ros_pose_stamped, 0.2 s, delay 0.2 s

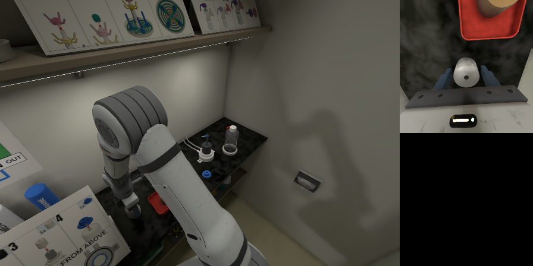R 445 241 38, 0 0 -100, -92 -40 0, 69. Base. Camera 3 116 726, 73 -31 -61, -39 -92 0
pose: {position: {x: 0.4455, y: 0.2413, z: 0.0379}, orientation: {x: -0.836, y: 0.549, z: 0.002, w: 0.001}}
gripper: {position: 0.0694}
base: {forward: 0.0000, left: 0.0000, turn_left: 0.000}

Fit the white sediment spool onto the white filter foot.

pose: {position: {x: 0.4454, y: 0.2412, z: 0.0375}, orientation: {x: -0.837, y: 0.548, z: 0.002, w: 0.001}}
gripper: {position: 0.0484}
base: {forward: 0.0001, left: 0.0000, turn_left: 0.000}
